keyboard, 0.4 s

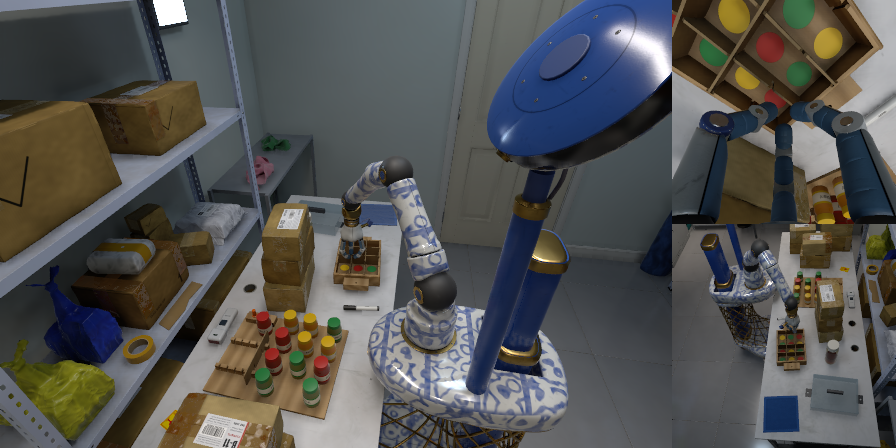R 32 919 1146, -1 100 -1, 8 -1 -100, 15, tips 0 -16 147, 13 8 146, -13 7 146. Base. Camera 1041, -2 56 83, 100 3 0

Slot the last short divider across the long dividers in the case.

> a37 r7 s84 q12
